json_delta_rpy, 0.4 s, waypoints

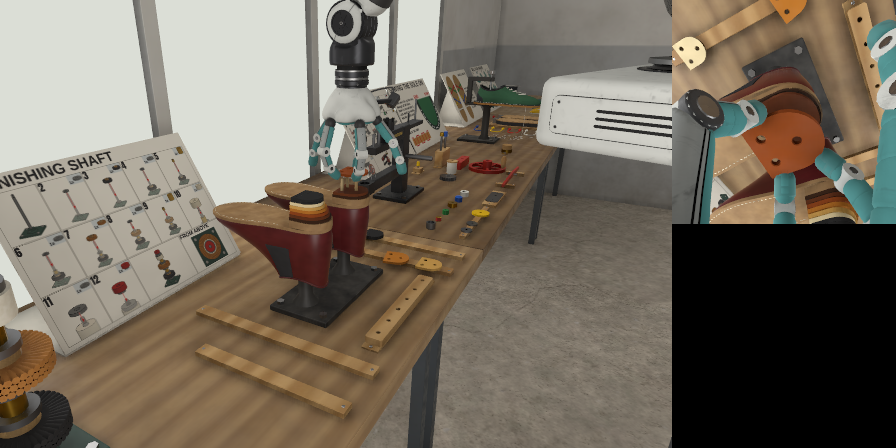R 528 179 229, 1 0 -100, -48 87 -1, 52, tips 0 -34 147, 90 -29 145, 19 29 147, -19 28 147, -89 -29 145. Camera -109 771 464, 70 -61 -37, -66 -75 -1

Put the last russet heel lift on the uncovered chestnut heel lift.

{"arm": {"position": {"x": -0.7, "y": 3.0, "z": -0.7}, "rotation": {"roll": 0.3, "pitch": 0.0, "yaw": 0.0}, "grip": 0.24, "thumb": {"thumb_x": 0.0, "thumb_y": 12.7, "thumb_z": -4.3}, "index": {"index_x": -0.4, "index_y": 0.1, "index_z": 0.2}, "middle": {"middle_x": -3.2, "middle_y": -8.9, "middle_z": -3.2}, "ring": {"ring_x": 3.4, "ring_y": -9.7, "ring_z": -3.0}, "little": {"little_x": 0.4, "little_y": 0.0, "little_z": 0.2}}}
